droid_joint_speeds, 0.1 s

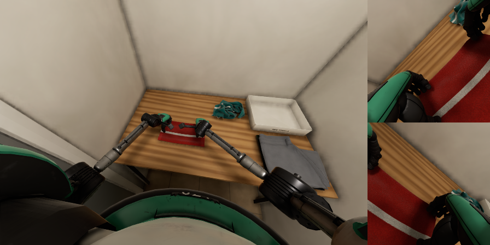R joints 31 10 -58 68 -3 -54 60, 540 -10 61, 5 1 -100, 100 1 5, 60, tips 15 9 124, 21 84 125, 4 84 125, -12 85 122, -28 87 110. L joints 15 22 -26 77 20 -43 9, 544 191 58, 4 1 -100, -97 22 -4, 60, tips 15 -9 125, 21 -84 126, 4 -84 126, -13 -85 121, -28 -87 110. Torso joints 456. Base. Head 9 52. Camera 104 11 709, 60 9 -80, 15 -99 0

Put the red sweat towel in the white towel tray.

[-0.01, -0.07, -0.01, -0.23, -0.07, 0.18, 0.05, 0.37, 0.000, 0.000, 0.000, 0.000, 0.000, 0.000, 0.000, 0.000, 0.000, 0.000, 0.000, 0.000, 0.000, 0.000, 0.000, 0.03, -0.06, -0.02, -0.20, -0.01, 0.15, -0.04, 0.37, 0.000, 0.000, 0.000, 0.000, 0.000, 0.000, 0.000, 0.000, 0.000, 0.000, 0.000, 0.000, 0.000, 0.000, 0.000, 0.000, 0.000, 0.000, 0.00, 0.00, 0.00]
